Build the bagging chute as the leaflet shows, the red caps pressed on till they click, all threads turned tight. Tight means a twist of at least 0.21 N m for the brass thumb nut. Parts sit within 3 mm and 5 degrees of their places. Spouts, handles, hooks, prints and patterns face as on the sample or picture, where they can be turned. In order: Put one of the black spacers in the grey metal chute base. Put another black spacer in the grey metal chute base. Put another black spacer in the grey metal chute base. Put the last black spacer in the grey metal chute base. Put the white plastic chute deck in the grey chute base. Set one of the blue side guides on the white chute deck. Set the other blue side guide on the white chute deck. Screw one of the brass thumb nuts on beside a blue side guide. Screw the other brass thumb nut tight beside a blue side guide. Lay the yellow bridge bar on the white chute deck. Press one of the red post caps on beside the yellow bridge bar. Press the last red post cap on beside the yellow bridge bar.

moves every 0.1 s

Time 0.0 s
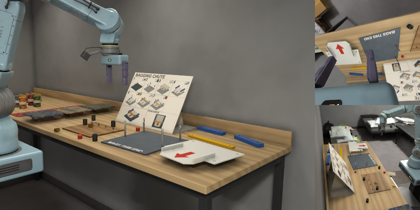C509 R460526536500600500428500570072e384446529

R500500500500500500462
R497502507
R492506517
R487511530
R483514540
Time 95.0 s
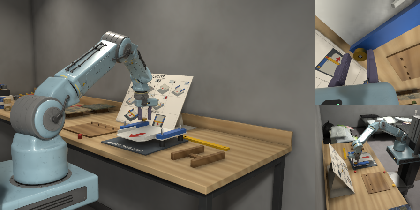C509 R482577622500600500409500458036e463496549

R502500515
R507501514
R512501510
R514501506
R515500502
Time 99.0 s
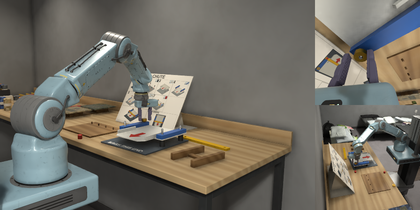C509 R483578621500600500409500458036e463496549

hold
hold
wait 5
R501500499500500500464
hold
R501500500
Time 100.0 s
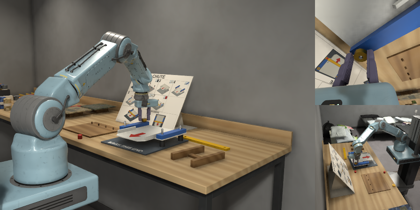C509 R483578621500600501409500458026e463496548

hold
hold
hold
R500500501500507500500
R500500502500520500500
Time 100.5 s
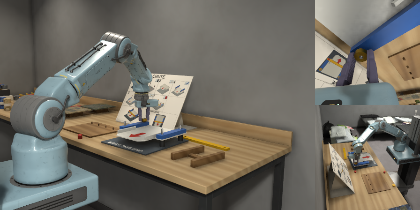C509 R483578621500600501406500465025e463496549

R500500504500533500500
R500500505500543500500
R501500506500548500500
R502500506500549500500e492506507
R503500506500550500500
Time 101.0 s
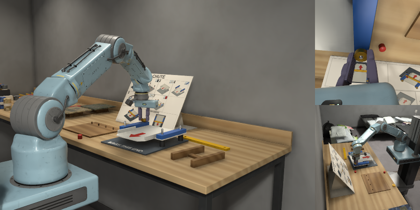C509 R483578624500600501411500546025e458497552

R504500506500549500500
R505500505500549500500
R506500504500550500500
R506500503500545500500
R505500502500536500500
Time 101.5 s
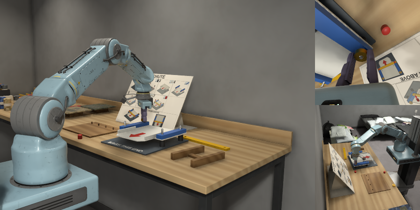C509 R485578625500600500472500596025e453500555

R505500502500530500500
R505500501500528500500
R505500501500529500500
R505500501500529499500
R504500501500525499500
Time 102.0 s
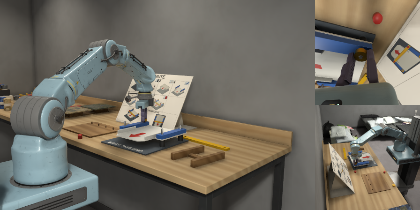C509 R487578625500600500529500596026e451501557

R499500500500491500500
hold
hold
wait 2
R499500500500499500515
hold
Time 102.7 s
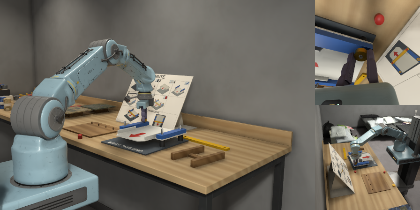C509 R487578625500600500517500599026e451501557

hold
R500500500
hold
hold
R498492501500497500500
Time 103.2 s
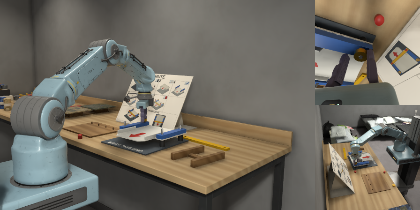C509 R486578625500600500516500599040e451501557

R493483502500493500500
R477482502500483500500
R461488500500472501500
R451492500500465500500
R449496499500462500500
